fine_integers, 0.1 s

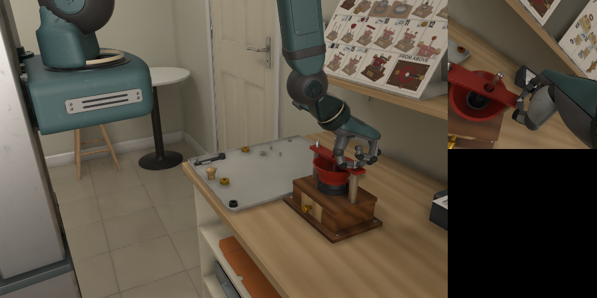R 542 -172 154, 6 -2 -100, 93 -36 7, 3, tips 18 33 106, 19 57 108, 6 44 65. Base. Camera -37 -667 525, 42 81 -40, 88 -48 -4
54246,-17245,15406,25479,17393,590,306,1791,3282,10637,1918,5739,10844,650,4436,6489,0,0,0

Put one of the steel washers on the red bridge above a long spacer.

54252,-17246,14997,25467,17376,592,0,1762,3455,10469,1896,5232,10621,649,4457,6504,-2,0,1
